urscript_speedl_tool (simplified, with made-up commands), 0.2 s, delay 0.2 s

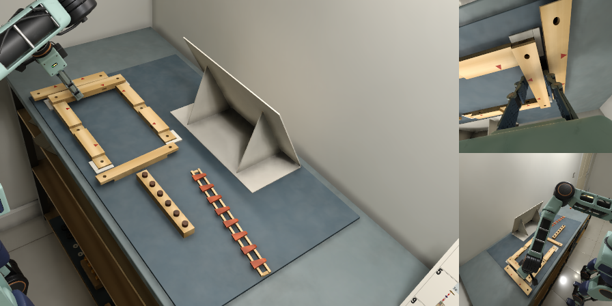R -408 930 1245, 32 91 25, -61 0 79, 40. Base. Camera 974, 7 68 73, 99 -10 0

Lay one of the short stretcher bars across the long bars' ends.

speedl(in_tool([0.013, -0.003, 0.020, 0.00, 0.00, 0.00]), a=5)
rq_move(200)
set_base([0.000, 0.000, 0.00])
